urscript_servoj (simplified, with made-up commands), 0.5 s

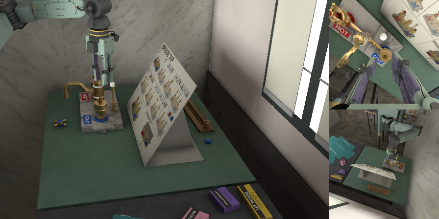R joints -80 101 74 115 -107 -99 101, 619 148 939, 0 0 -100, 65 -76 0, 36. Torso joints 620. Base. Camera 527 -1089 1456, 22 86 -46, 97 -24 2
servoj([-1.3981, 1.7695, 1.2978, 2.0122, -1.8680, -1.7260, 1.7712])
rq_move(180)
set_torso([0.620])
set_base([0.000, 0.000, 0.0000])

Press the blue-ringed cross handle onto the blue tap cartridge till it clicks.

servoj([-1.6503, 1.6203, 1.3106, 2.3642, -1.7893, -1.7203, 2.1595])
rq_move(151)
set_base([0.000, 0.000, 0.0002])
